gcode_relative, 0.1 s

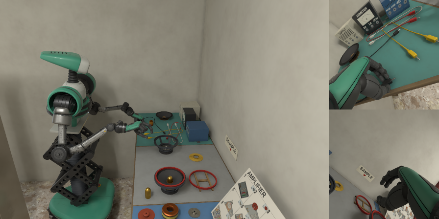R 534 -321 237, 76 -17 -63, 65 7 76, 29, tips 15 25 124, 23 68 125, 6 69 126, -10 40 66, -21 39 59. L 464 196 17, 6 -5 -100, -98 -19 -5, 14, tips 14 -30 124, 22 -59 125, 5 -59 125, -10 -43 56, -22 -42 51. Base. Camera 525 -1496 886, 8 92 -38, 100 -8 2

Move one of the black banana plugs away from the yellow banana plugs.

T1 G91 G1 X0.0 Y0.0 Z0.0 A0.0 B0.0 C0.0 S29.2
T2 G91 G1 X0.3 Y2.3 Z9.2 A0.0 B0.0 C0.0 S28.9
T2 M100 (thumb) 1.0 -0.4 -0.3
T2 M100 (index) 1.0 -1.8 -0.4
T2 M100 (middle) 1.0 -1.6 0.0
T2 M100 (ring) 0.0 1.0 1.0
T2 M100 (little) -1.0 -1.0 0.0
